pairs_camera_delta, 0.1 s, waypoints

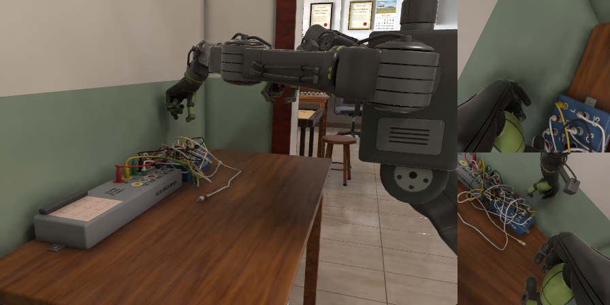R 154 -146 1170, -1 97 23, -99 -5 16, 13, tips 17 27 106, 17 67 108, 6 43 74, -10 40 66, -21 39 60. L -144 -96 1176, -15 98 10, 63 17 -76, 34, tips 15 -13 109, 15 -81 111, 7 -44 75, -10 -40 66, -21 -39 59. Base. Camera 333, 1 -97 -23

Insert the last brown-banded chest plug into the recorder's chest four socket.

R: position x=-6 y=-4 z=-1 rotation rx=-2.6 ry=-0.1 rz=+2.5 thumb thumb_x=+0 thumb_y=+0 thumb_z=+0 index index_x=+0 index_y=+0 index_z=+0 middle middle_x=-1 middle_y=+0 middle_z=+0 ring ring_x=+0 ring_y=+0 ring_z=-1 little little_x=+0 little_y=+0 little_z=+0 | L: position x=+5 y=+8 z=-13 rotation rx=+0.1 ry=+0.0 rz=+0.1 grip=-19 thumb thumb_x=+2 thumb_y=-13 thumb_z=-3 index index_x=+2 index_y=+12 index_z=-3 middle middle_x=+0 middle_y=+0 middle_z=+1 ring ring_x=+0 ring_y=+0 ring_z=+0 little little_x=+0 little_y=+0 little_z=+0 | base forward=+0 left=-1 turn_left=+0.0
